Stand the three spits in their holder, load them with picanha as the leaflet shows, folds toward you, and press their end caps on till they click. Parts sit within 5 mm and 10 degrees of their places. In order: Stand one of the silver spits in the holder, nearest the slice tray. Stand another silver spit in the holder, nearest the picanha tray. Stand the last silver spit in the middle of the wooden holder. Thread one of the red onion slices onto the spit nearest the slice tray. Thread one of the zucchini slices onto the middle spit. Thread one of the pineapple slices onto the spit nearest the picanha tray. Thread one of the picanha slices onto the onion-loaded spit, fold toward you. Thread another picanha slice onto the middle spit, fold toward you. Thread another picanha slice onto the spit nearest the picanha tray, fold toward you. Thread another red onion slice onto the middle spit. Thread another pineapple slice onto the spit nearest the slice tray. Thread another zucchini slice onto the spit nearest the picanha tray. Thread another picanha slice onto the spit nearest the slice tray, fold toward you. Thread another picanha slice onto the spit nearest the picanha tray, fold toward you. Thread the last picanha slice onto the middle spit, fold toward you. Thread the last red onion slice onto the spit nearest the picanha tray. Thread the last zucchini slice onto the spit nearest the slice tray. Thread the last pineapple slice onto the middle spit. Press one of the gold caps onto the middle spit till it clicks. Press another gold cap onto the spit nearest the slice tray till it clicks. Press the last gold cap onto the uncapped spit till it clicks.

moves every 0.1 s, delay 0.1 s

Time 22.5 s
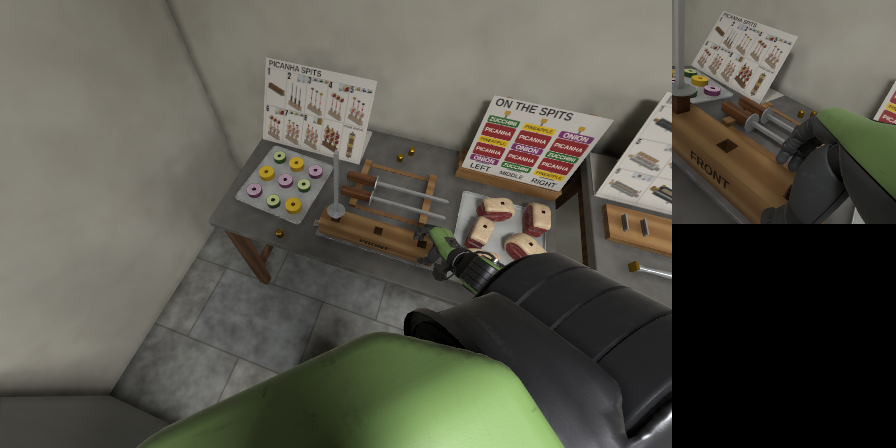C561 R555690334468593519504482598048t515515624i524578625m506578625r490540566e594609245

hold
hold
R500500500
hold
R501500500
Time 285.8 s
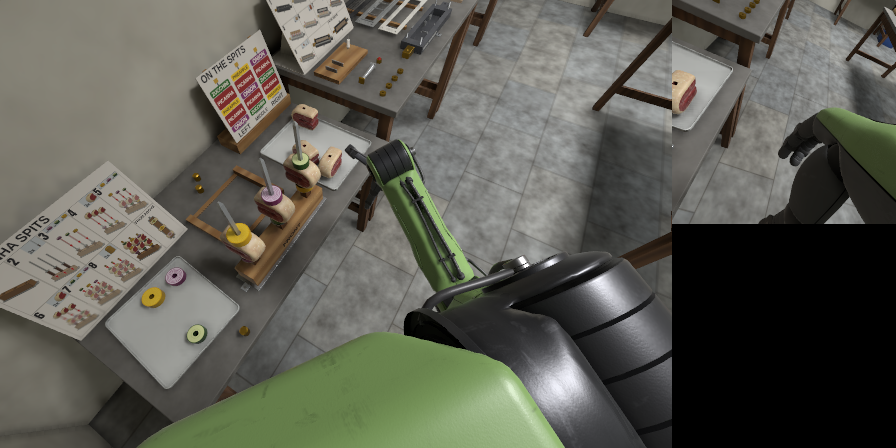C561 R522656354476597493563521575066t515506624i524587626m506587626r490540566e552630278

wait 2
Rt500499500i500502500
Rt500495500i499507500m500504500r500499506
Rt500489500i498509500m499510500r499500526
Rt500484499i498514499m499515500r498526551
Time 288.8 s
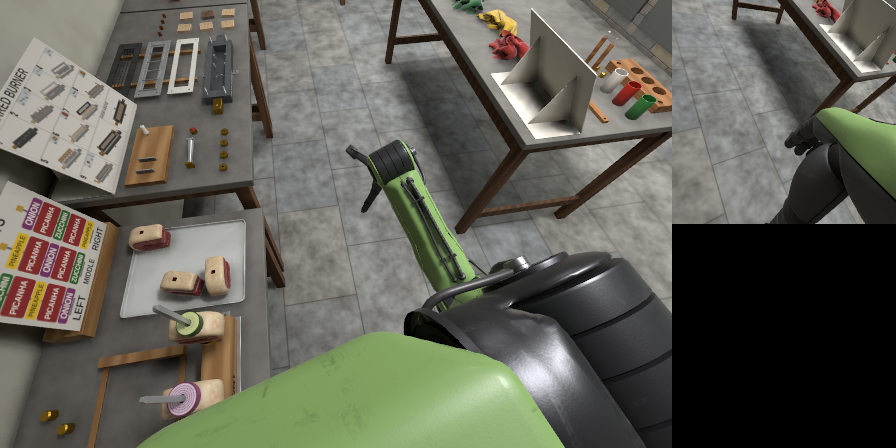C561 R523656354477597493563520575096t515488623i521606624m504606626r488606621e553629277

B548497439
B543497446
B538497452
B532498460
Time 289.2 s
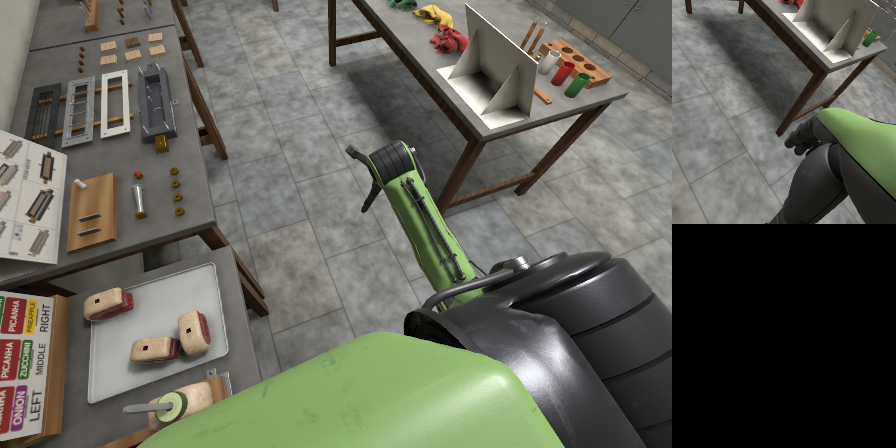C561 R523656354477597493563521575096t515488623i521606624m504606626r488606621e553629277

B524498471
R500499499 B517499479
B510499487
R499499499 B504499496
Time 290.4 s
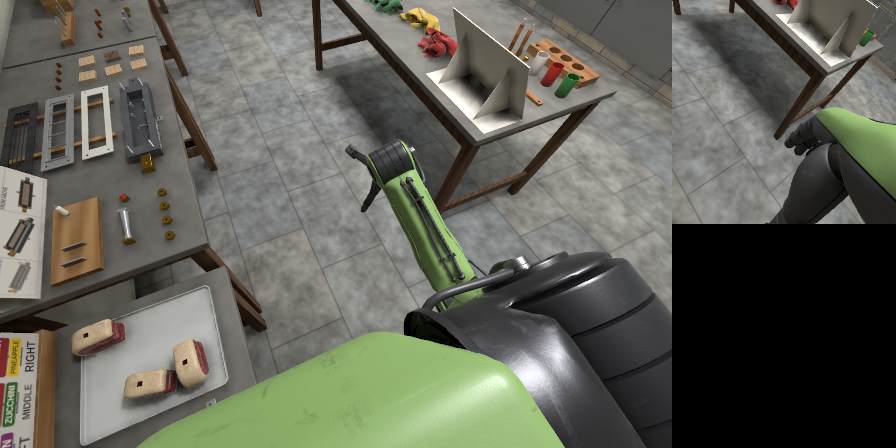C561 R522656355476597493563521575096t515488623i521606624m504606626r488607621e552629277

R499500500500500500500 B500499548
B500499553
B501499558
B501499562
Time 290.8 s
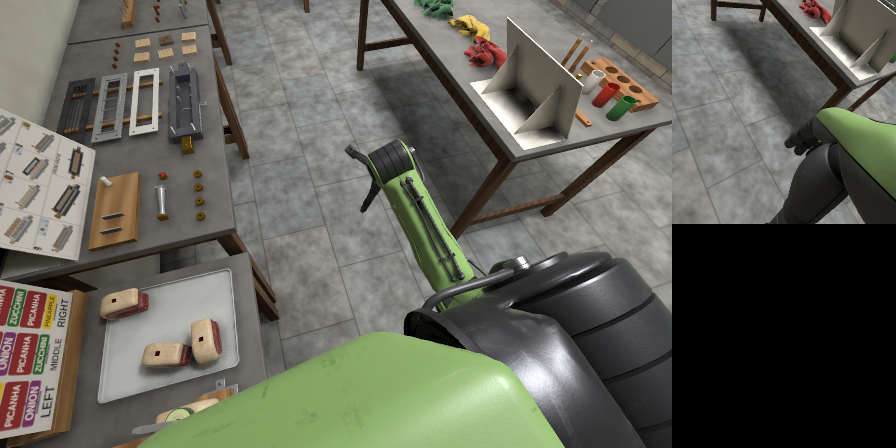C561 R522656355476597493563521575096t515488623i521606624m504606626r488607621e552630278

B501499566
R499500500 B500499570
B500499573
B501499575
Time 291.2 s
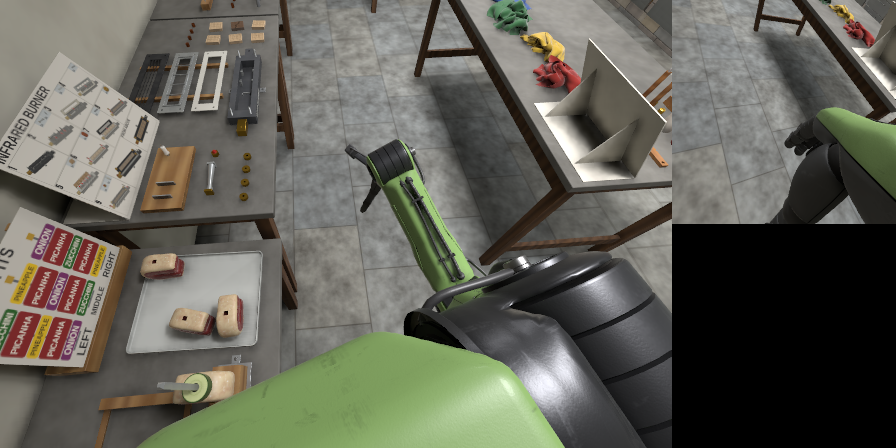C561 R522656354476597493563521575096t515488623i521606624m504606626r488607621e552630277

B501499578
B501499581
B501499583
R499499500 B501499584
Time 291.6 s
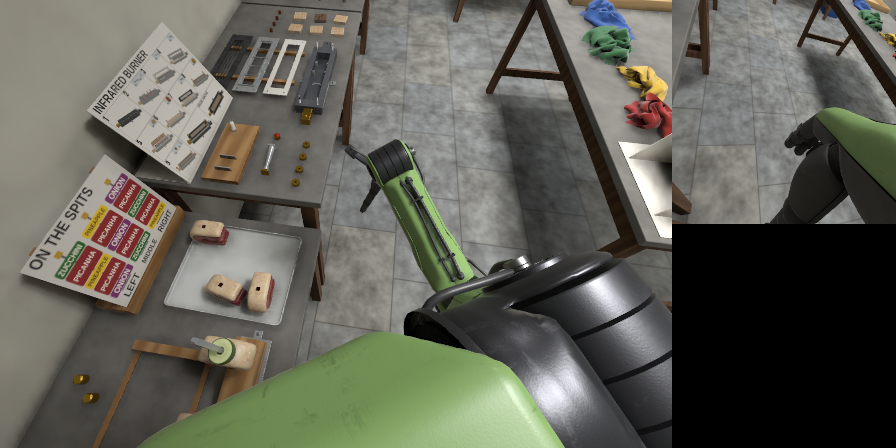C561 R522656355476597493563521575096t515488623i521606624m504606626r488607621e552630277

R499499500500499500500 B501499585
B501498585
B501498585
B501498585
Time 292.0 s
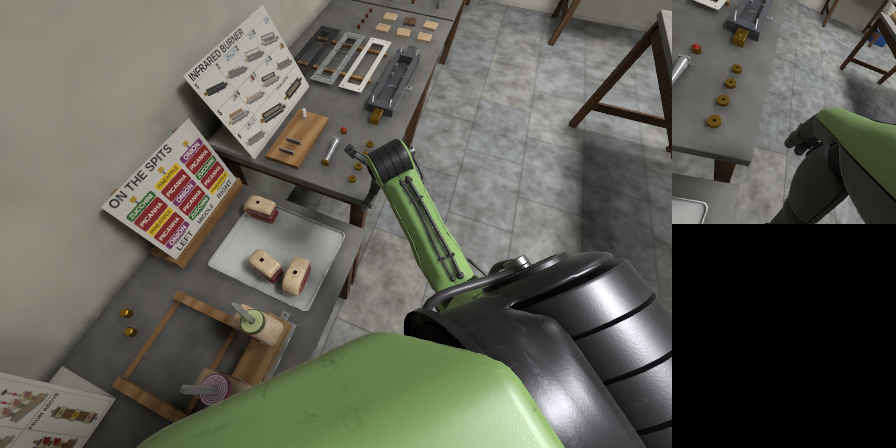C561 R522656355476597493562521575096t515488623i521606624m504606626r488607621e552630278

B502498584
B502498583
B501498582
B501498580
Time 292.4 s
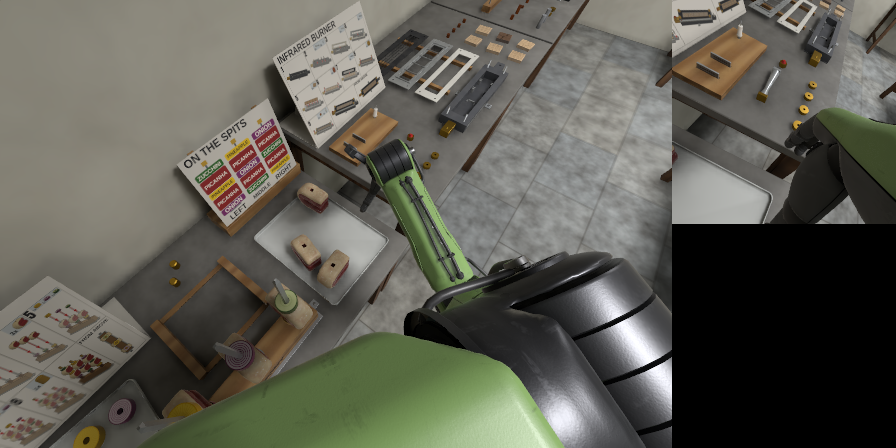C561 R522656355476597493562521576096t515488623i521606624m504606626r488607621e552630278

B502498576
B502498574
B502498572
R500500500 B502497568
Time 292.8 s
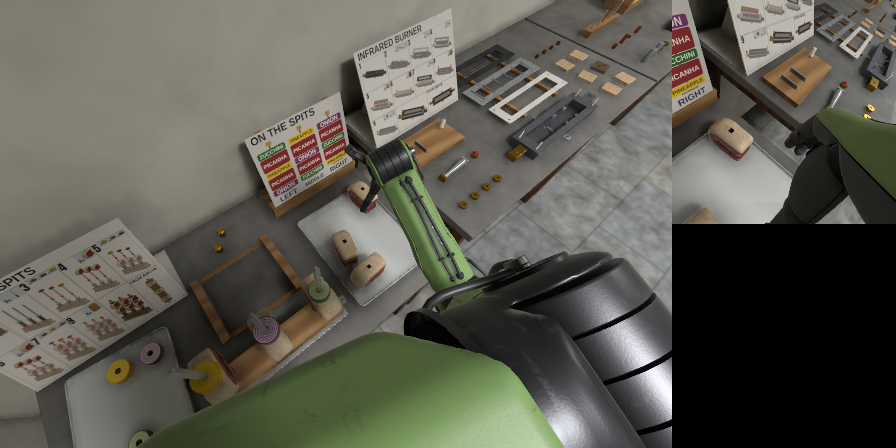C561 R522656355476597493562521576096t515488623i521606624m504606626r488606621e552630278

B502497564
B502497560
B502497555
B502497551
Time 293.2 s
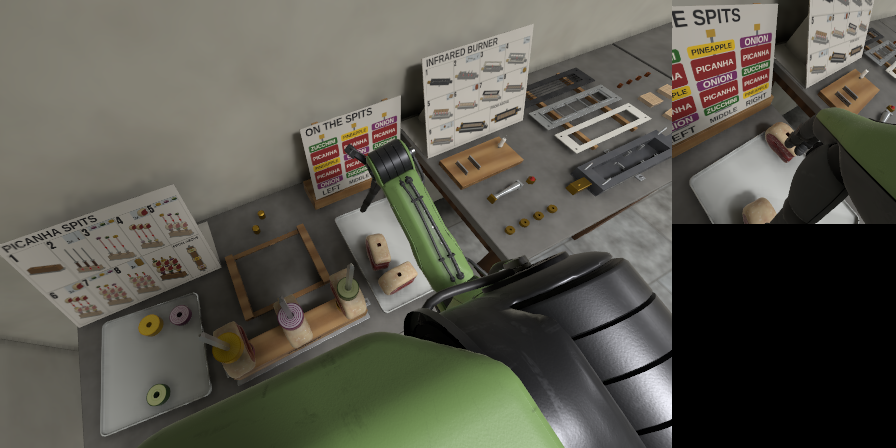C561 R522656355476597493562521576096t515488623i521606624m504606626r488607621e552630278

B502497547
B501497542
R501500500500501500500 B501497536
R501500499 B501497529
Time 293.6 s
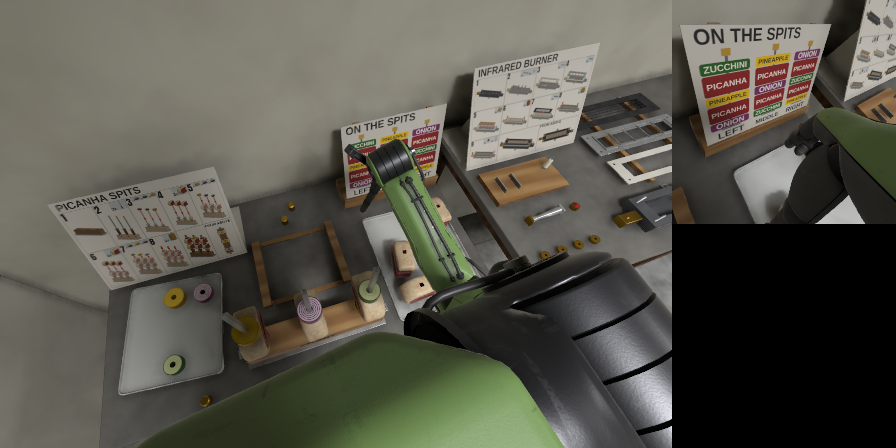C561 R522656355476597493562521575096t515488623i521606624m504606626r488606621e552630278

B500497524
B500497518
B500497511
B500497506
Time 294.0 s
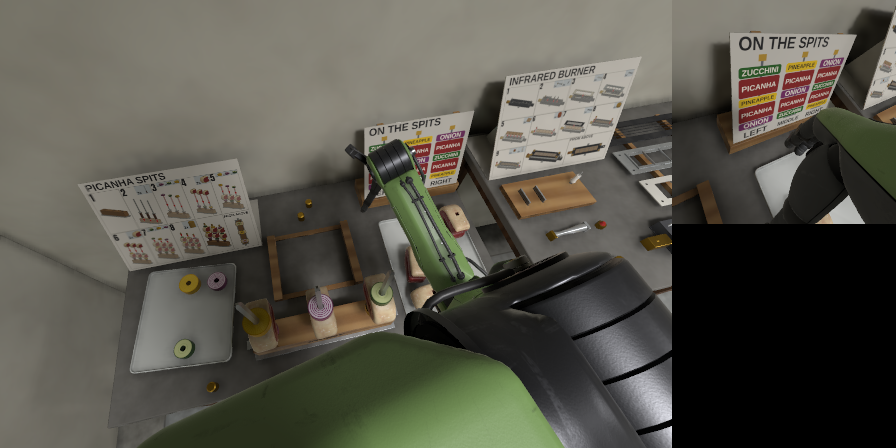C561 R522656355476597493563521575096t515488623i521606624m504606626r488606621e552629278

R500500500
hold
hold
R510509498496505498500t500510501i500487501m500492499r500491500 B500500500
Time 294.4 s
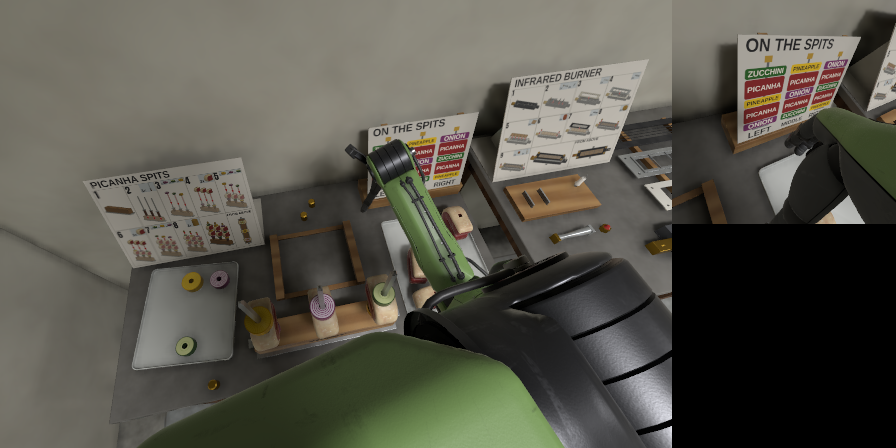C561 R522656355476597493563521575096t515488623i521606624m504606626r488607621e552629278

R520520495491510496500t500513501i500484501m500488499r500488500
R528533489486515494500t500514501m500489500r500488500
R533543483482520493500i500495500r500495500
R538546479482523492500t500504500m500494500r500495500
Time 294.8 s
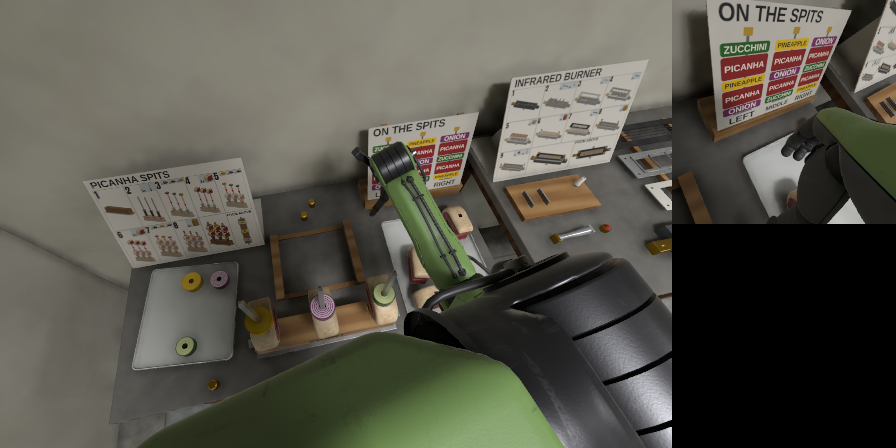C561 R530665352480597484573526563078t515500624i521591625m504596625r488595621e554629279

R541543477483523490500t500494500i500498500m500499500
R543540474484523489500t500500501i500496500m500496500
R543537473486523488500t500500499i500499500m500499500
R537530476489519489500t500507500i500498500m500498500
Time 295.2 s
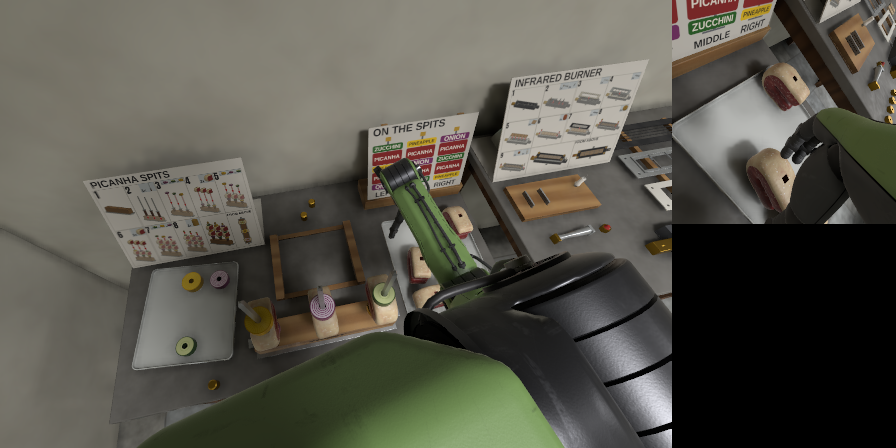C561 R547684341484592465593526526075t515500625i521588625m504592625r488590621e555628281

R528521480492514492500t500509500i500497500m500498500
R516510488496508495500t500499500i500502500m500499500
R506502495t500498500
hold
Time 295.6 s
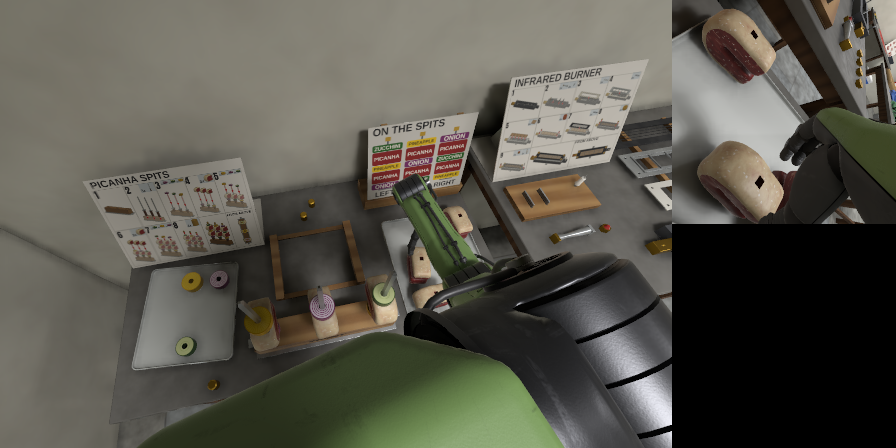C561 R559694333486589457599516501064t515508625i521586625m504589625r488590621e556627283

hold
R500511500500502500500
R500522501500505500500
R499524501500506500500
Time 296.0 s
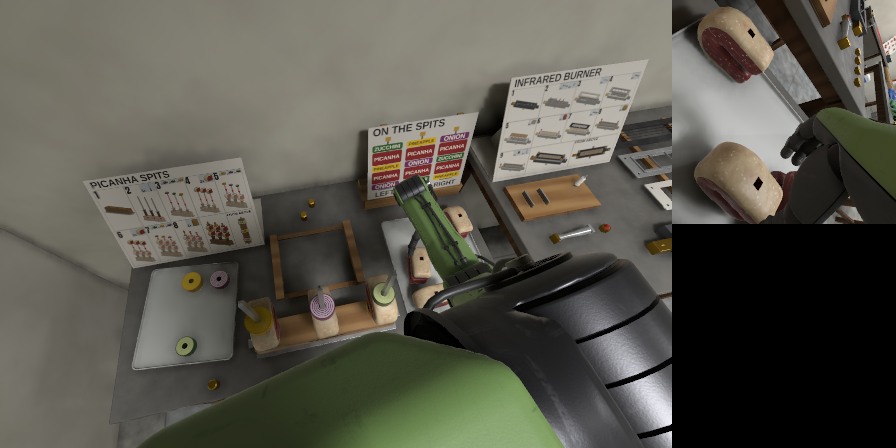C561 R559695332486589457599516500069t515505625i521589625m504589625r488590621e555627283

R500521500500506500500
R500518499500505500500
R500515499500504500500
R500508500
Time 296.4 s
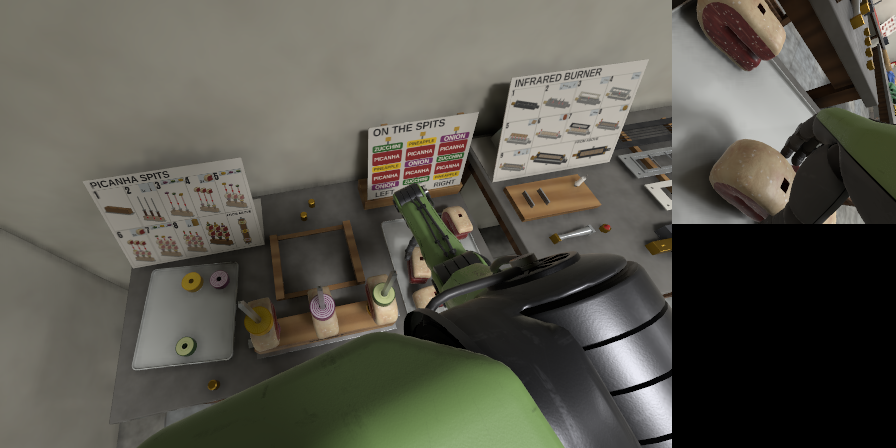C561 R559705332482589458598516491069t515505625i521589625m504589625r488590621e551626288

hold
R500500500
hold
Rt500502500i500495500m500496500r500496500
Rt500510500i500488500m500488500r500488500
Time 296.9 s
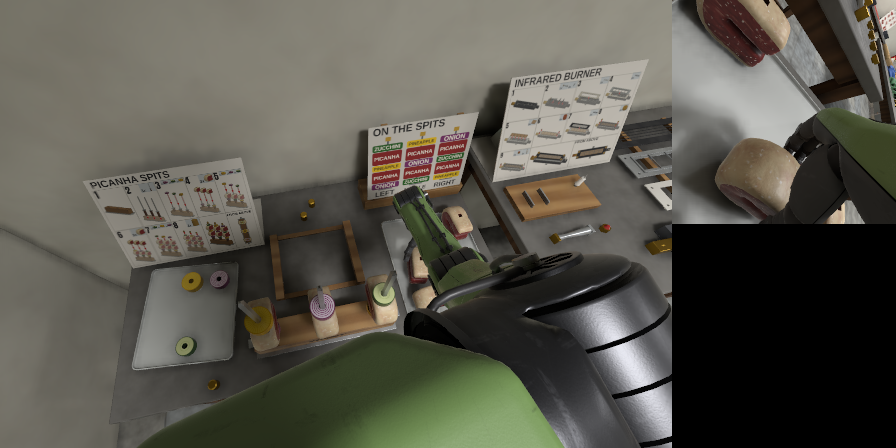C561 R559707332481589458598516490069t515505625i521589625m504589625r488590621e550625289

Ri500488500m500488500r500488500
Rt500509500i500495500m500490500r500489500
Rt500498500i500499500m500501500r500495500
Rt500504499i500498499m500500499r500499500
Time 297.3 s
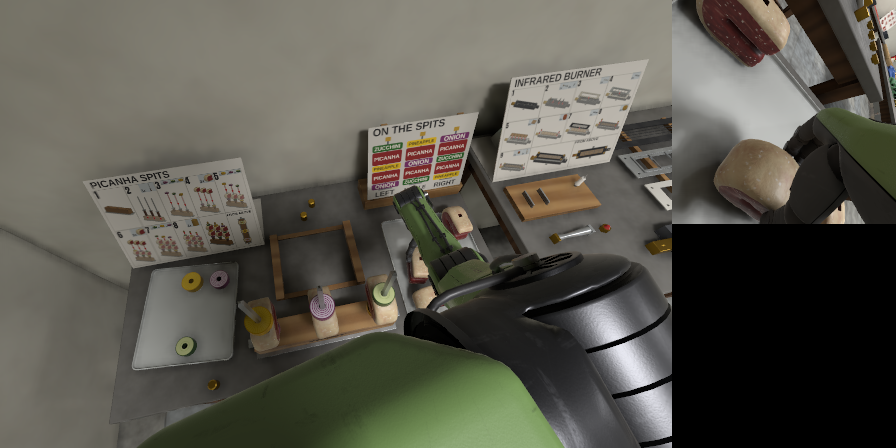C561 R559707332481589458598516490052t515512625i521579625m504579626r488578622e550625289

Rt500510499i500495499m500499499
Rt500512498i500494499m500497499r500499500
R500498501t500513499i500491500m500495500
R500490501500498500500m500494500
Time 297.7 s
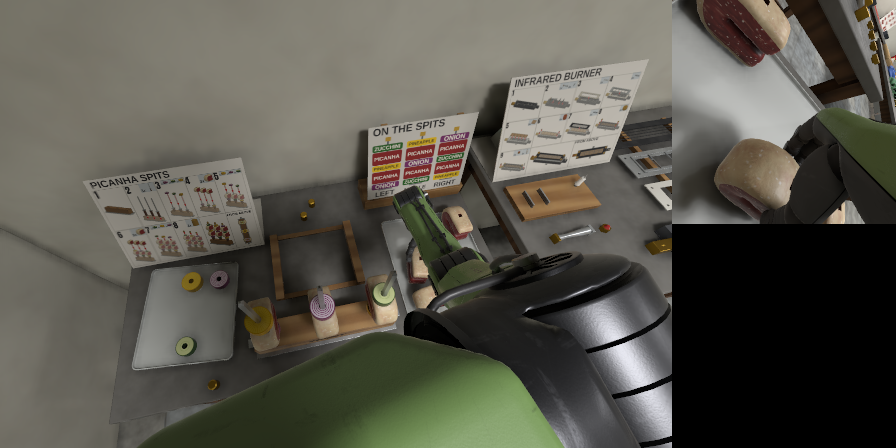C561 R559707332481589458598516490050t515514624i521579625m504579625r488578622e550625289

R500481501500495500500i500490499m500494499r500498500
R498473504501492501500t499512499
R494467510500489503500r500498499
R488462523500482507500
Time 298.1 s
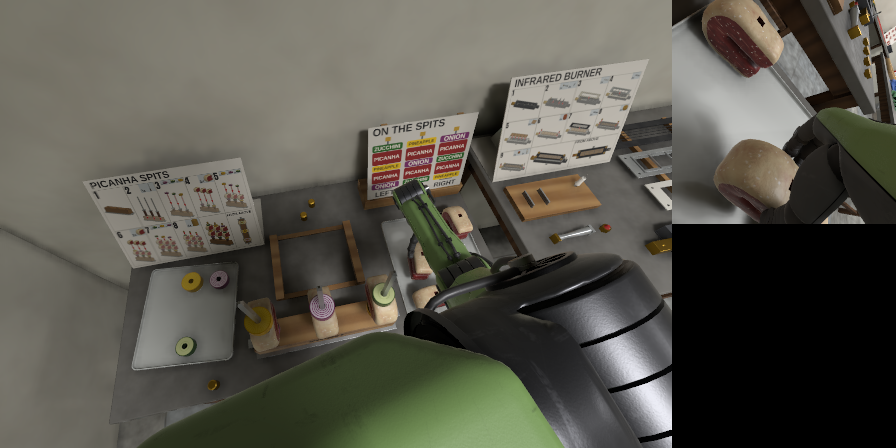C561 R558699334484589458599517499049t516514625i521577625m504577625r488577622e553626285

R482459535500476510500
R478456542501472511500
R477453543502469510500
R476450541504468509500
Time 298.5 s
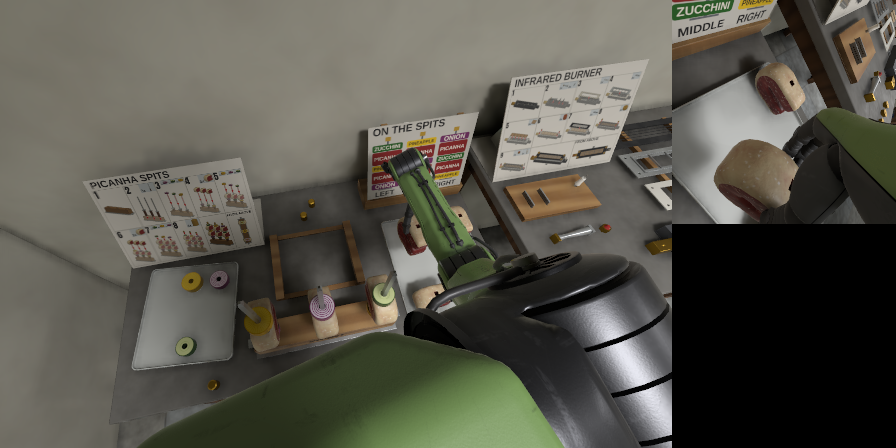C561 R551681348489588453589530535049t516514625i521577625m504577625r488576621e554624289

R474449539505467508500
R471448536505466506500
R469448534505465505500
R465449530505464504500
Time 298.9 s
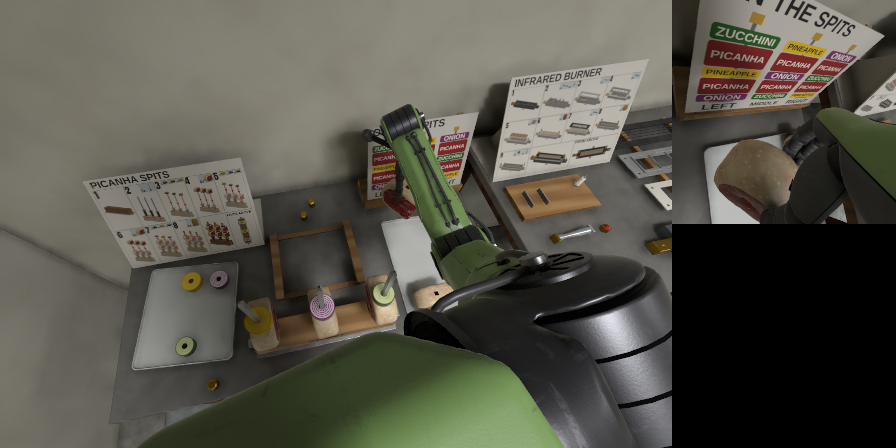C561 R540659365503590457557534575049t516514625i521577625m504577625r488576621e551620297

R461449527505463503500
R456450523505463502500
R453452519505464501500
R449456516505464500500
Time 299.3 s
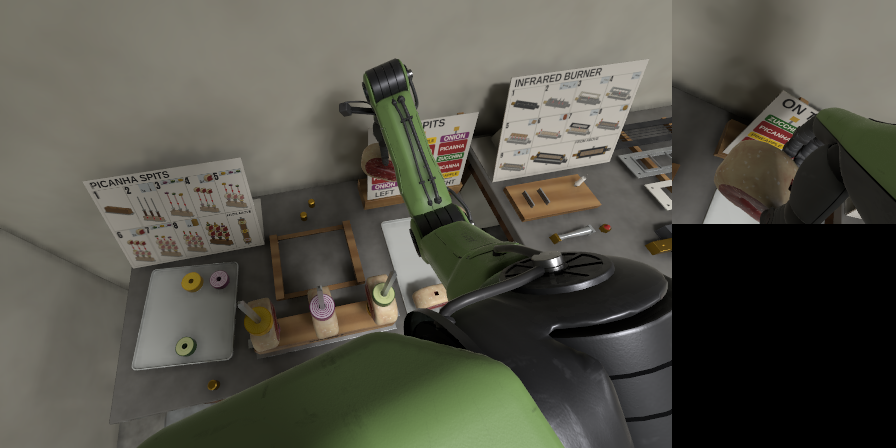C561 R524637377520594471507528596049t515514625i521577625m504577625r488576621e541616305

R446460514505464500500
R443464514507463499500
R441467513510463498500
R440468512513464497500
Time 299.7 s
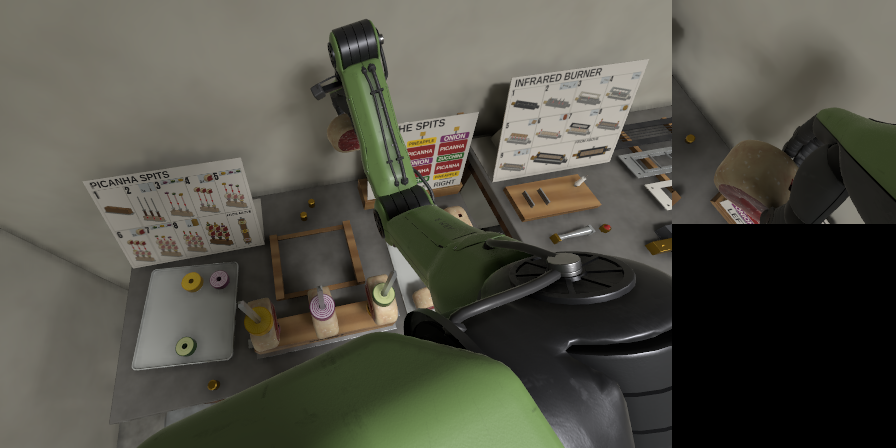C561 R501621384531595495455520587049t515514625i521577625m504577625r488576621e525610311

R442468511514465496500t498513498i499492499r500499500
R451473508513471496500
R463479505510479497500
R480488502506489498500
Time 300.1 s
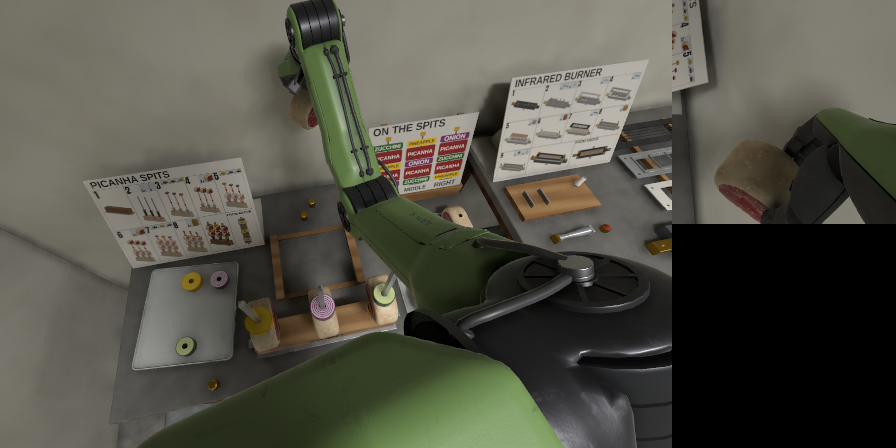C561 R479609390532591528421509560048t515514625i521577625m504577625r488577621e510605312

hold
hold
R500499499500500500500
hold
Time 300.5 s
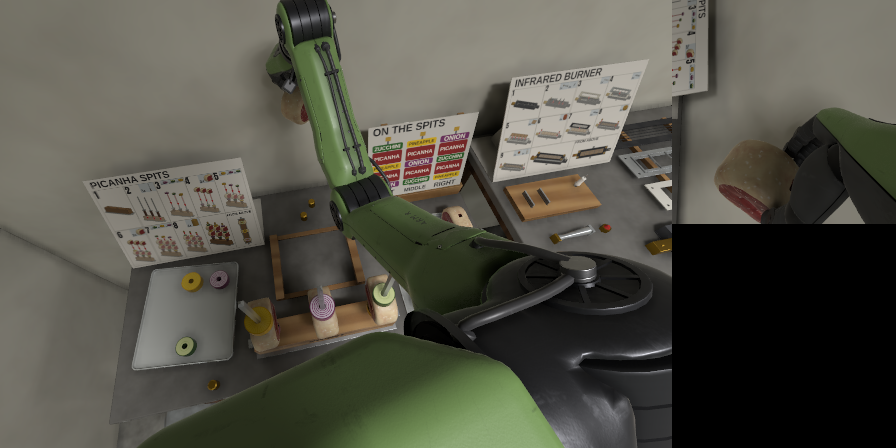C561 R475607391530589533417508555048t515514625i521577625m504577625r488577621e506604312

B500500501
B500500507
B500500520
B500500535
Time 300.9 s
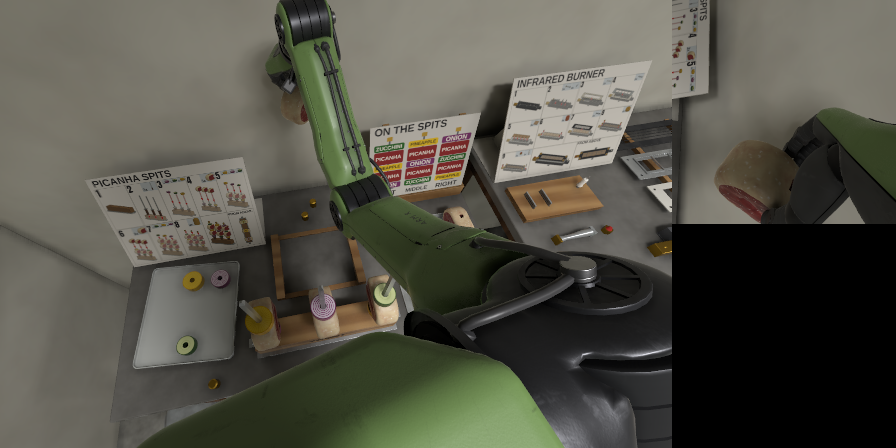C561 R475607391530589533417508555049t515514625i521577625m504577625r488577621e507604312

R498498499 B500500548
R497498499 B500500558
B500500565
B500500570
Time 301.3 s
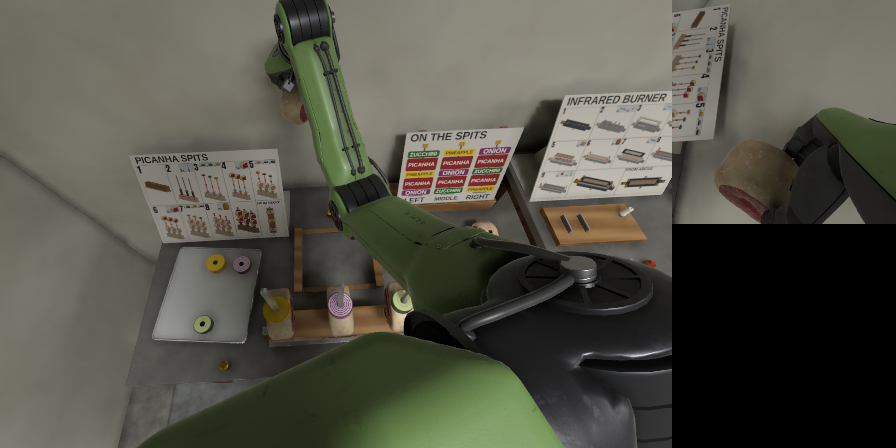C561 R475607391530590533417508555049t514514625i521577625m504577625r488577621e509604312

R500498499 B500500574
B500500574
B500500571
B500500565
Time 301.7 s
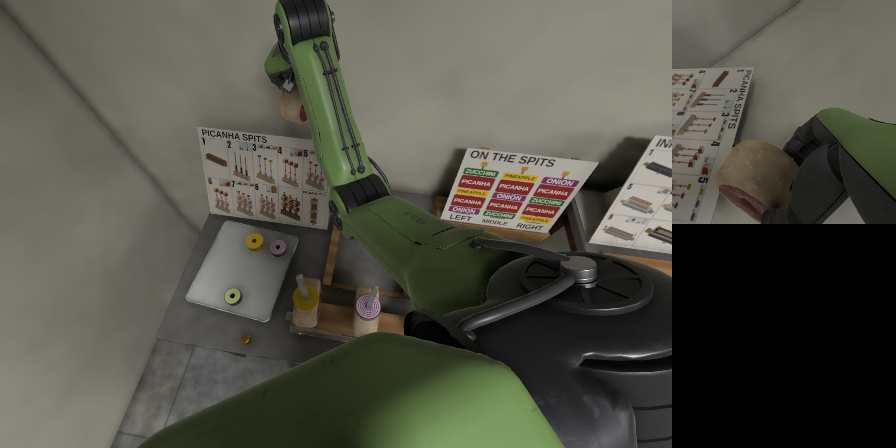C561 R475607391530590533417508555049t514514625i521577625m504577625r488577621e509604312

B501500557
B501500546
Rt500513498 B500500534
R502499499 B500500520
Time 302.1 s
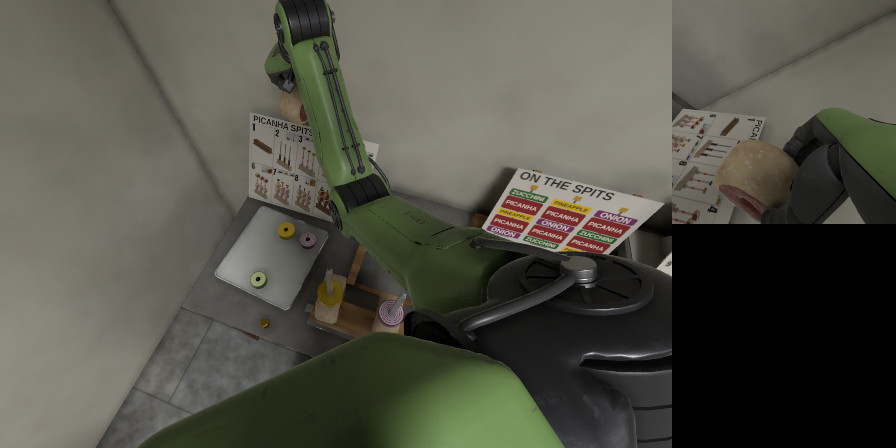C561 R475607391530590533417508555048t515514625i521577625m504577625r488577621e508604312

B499500507
R502498499 B494500502
B484500505
B473500509
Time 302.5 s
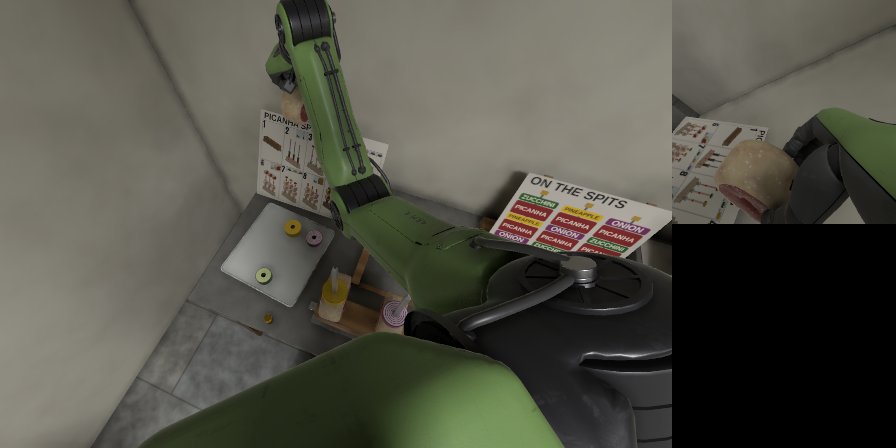C561 R475608391531590532417508555048t515514624i521577625m504577625r488577621e506604312

B464500513
R501495494 B456499516
B448499519
B442499520
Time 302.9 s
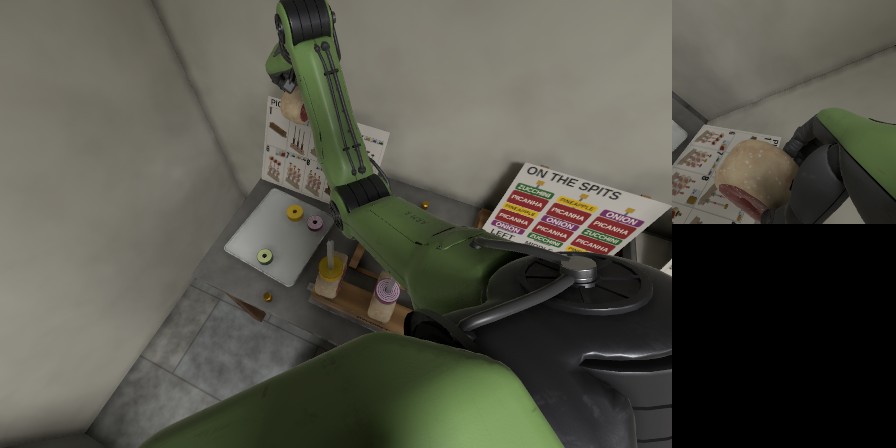C561 R475607391531589533417508555048t515514624i521577625m504577625r488577621e506604315

R501498498 B438499523
B434498526
B432498526
B432498525
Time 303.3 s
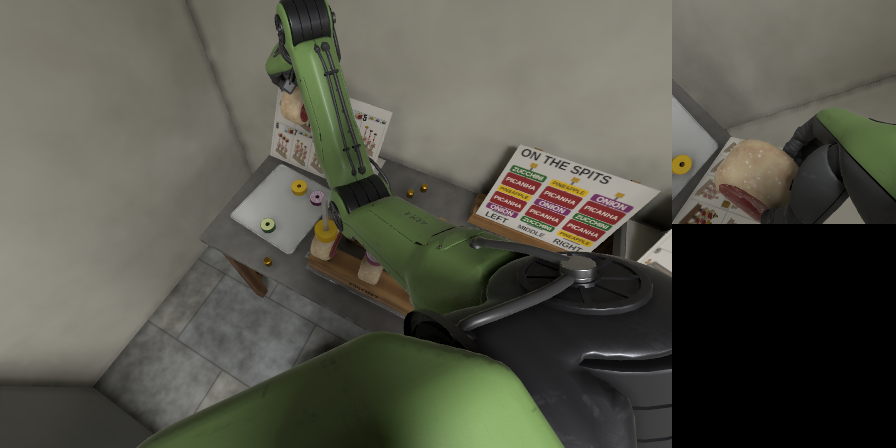C561 R475607391530589533417508555048t515514624i521577625m504577625r488577621e506604315

R500498499 B434499525
B437499524
R500499501 B441499523
B447499521
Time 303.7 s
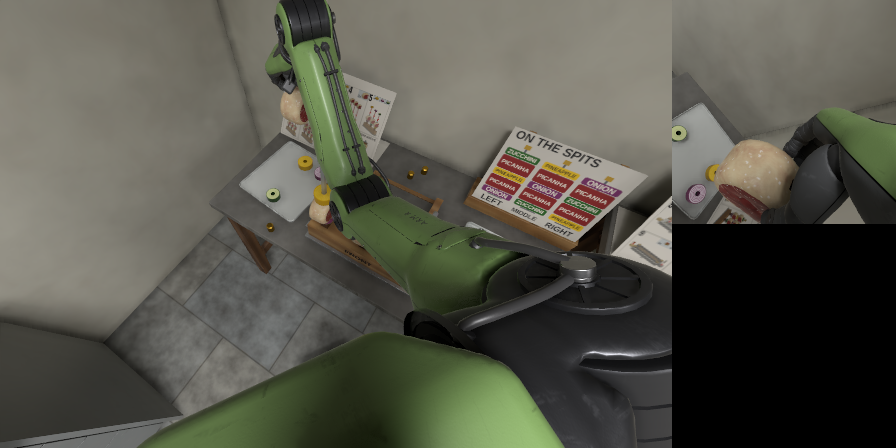C561 R475607391530589533417508555048t515514624i521577625m504577625r488577621e506604315

B454499518
R500499501 B462499515
B471499511
B481500506
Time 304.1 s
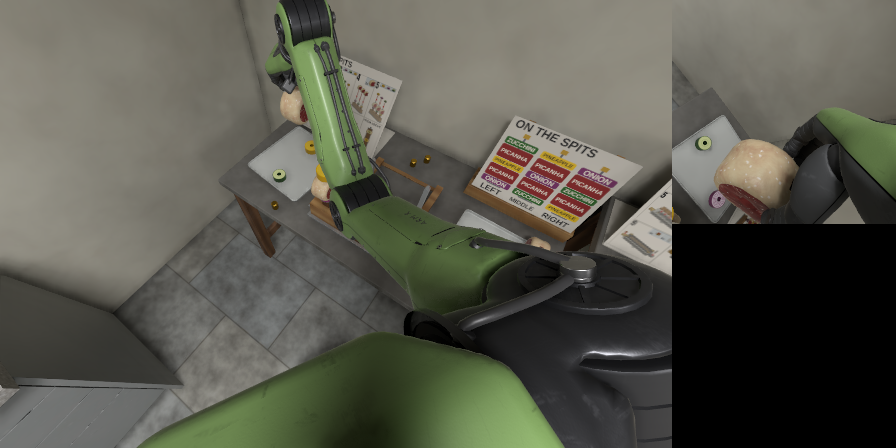C561 R475607391530589533417508555048t515514624i521577625m504577625r488577621e506604314

B491500502
hold
hold
hold
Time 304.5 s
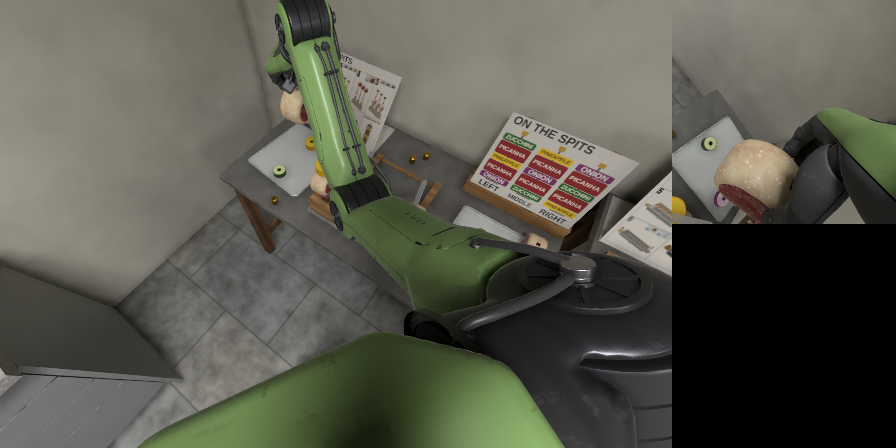C561 R475607391530589533417508555048t515514624i521577625m504577625r488577621e506604312

hold
hold
hold
hold
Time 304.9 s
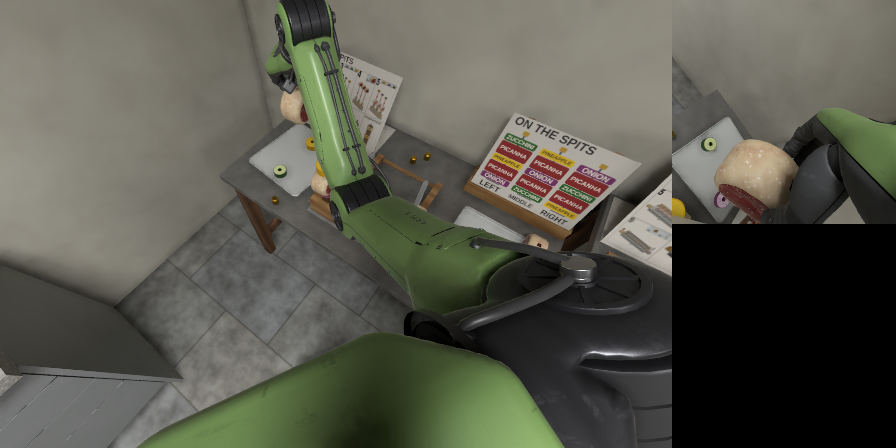C561 R475607391530589533417508555048t515514624i521577625m504577625r488577621e506604312

R511499497499503499500
R523499494498505498500
R528500492498506497500
R525501493498505498500
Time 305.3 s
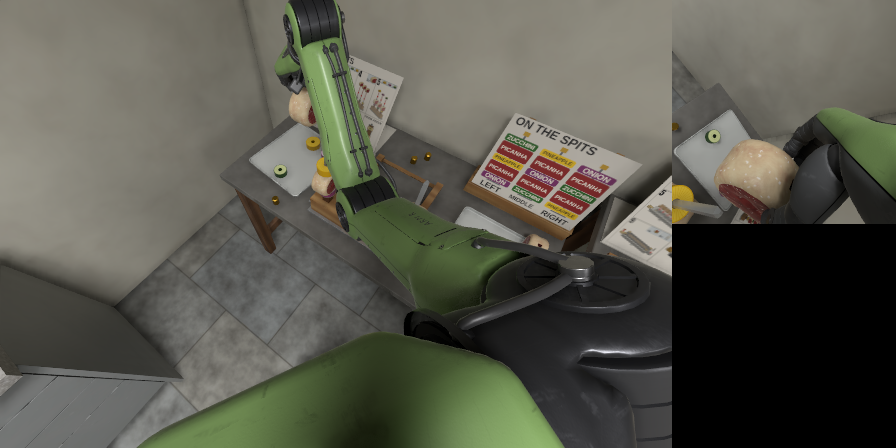C561 R482607389534589529420511559048t515514624i521577625m504577625r488577621e509605312

R516505495498504498500
R507508498
R502510499
R501511499
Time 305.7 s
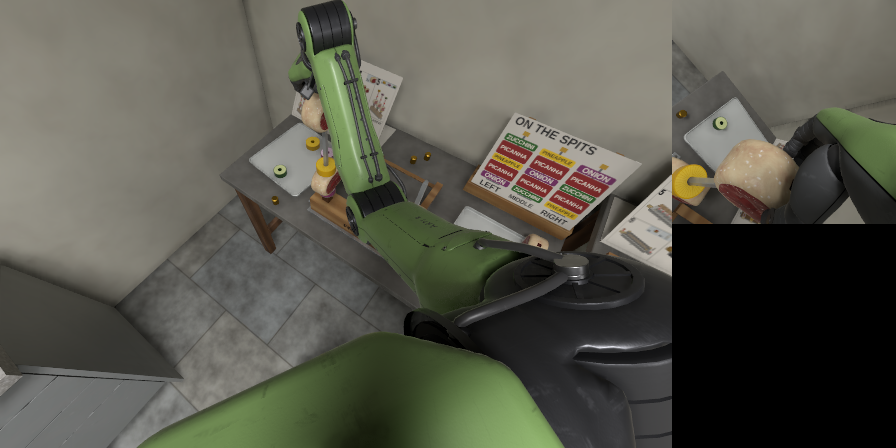C561 R487610388537589526423514562048t515514624i521577625m504577625r488577621e513607311

R501511499
R500509500
R500505499
hold
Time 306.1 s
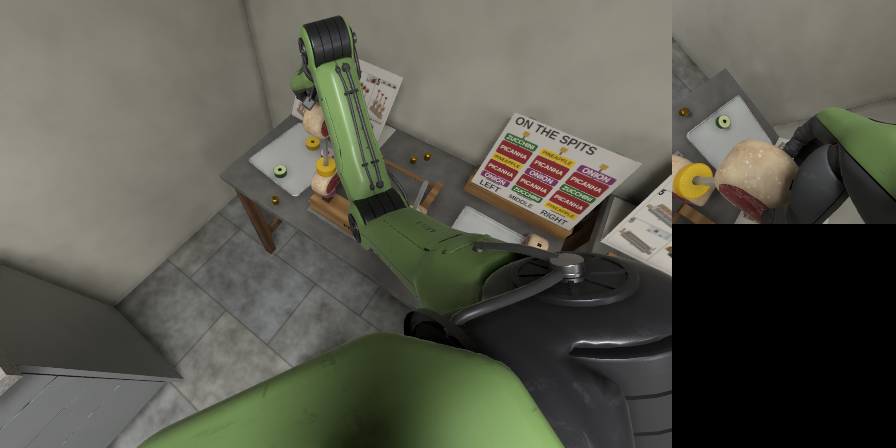C561 R488616388537589526423514562048t515514624i521577625m504577625r488577621e514610309

hold
hold
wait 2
R500497500
hold
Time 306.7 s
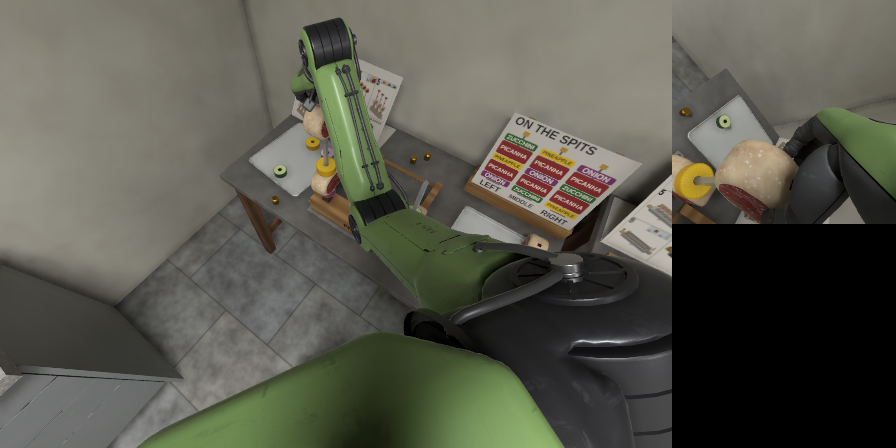C561 R488616387537589526423514562048t515514624i521577625m504577625r488577621e514610309

hold
R501498499
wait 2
R500509499
R499521499
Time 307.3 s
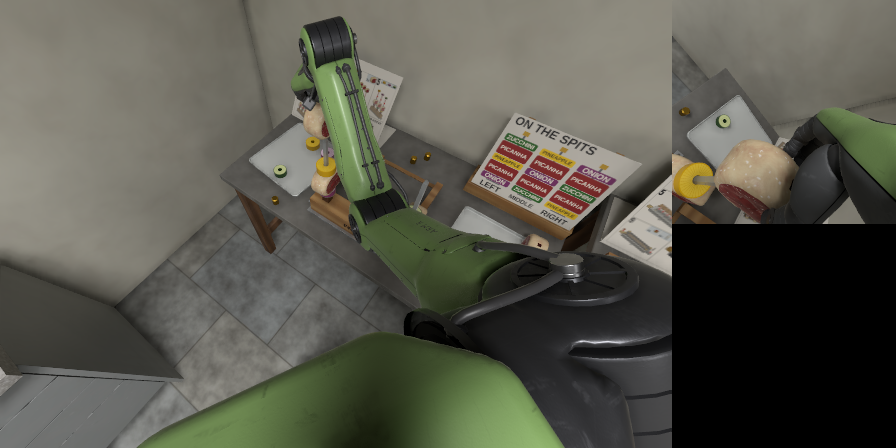C561 R488616388537589526423514562048t515514624i521577625m504577625r488577621e514610309

R499528499
R500529499501500500500
R500529499
R500529499
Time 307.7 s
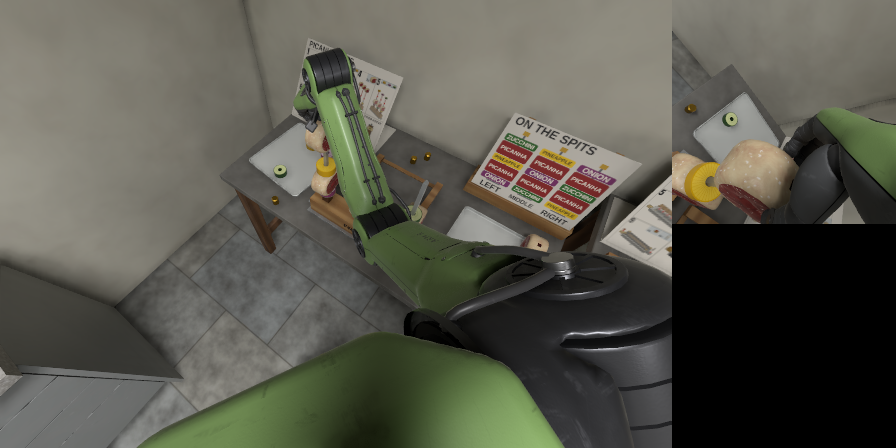C561 R488628388537589526423513562048t515514624i521577625m504577625r488577621e516614305

R499530499
R499529499500499500500
R499525499
R500519499
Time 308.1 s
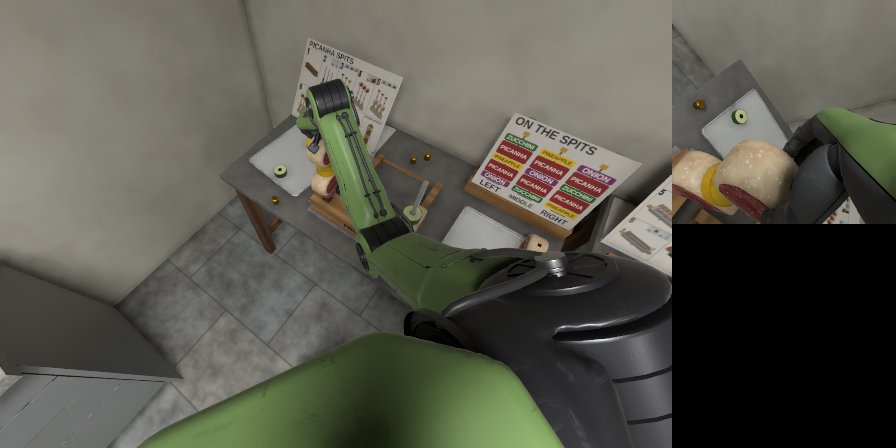C561 R488642388536589526422514561048t515514624i521577625m504577625r488577621e518618300

R500509499
R500502499
Rt498512499m500495499
hold
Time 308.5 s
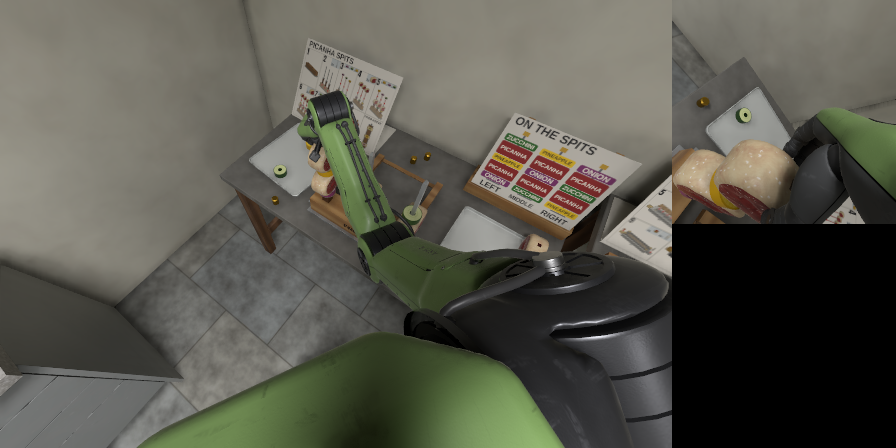C561 R488646388536589527422513561048t515514624i521577625m504577625r488577621e518620299

R500499500t499509499i500494499m500496499
Rt500503500i500498500m500499500r500499500
R500498499t501500500i500501500m500501500r500501500
Rt500498500i500502500m500502500r500502500
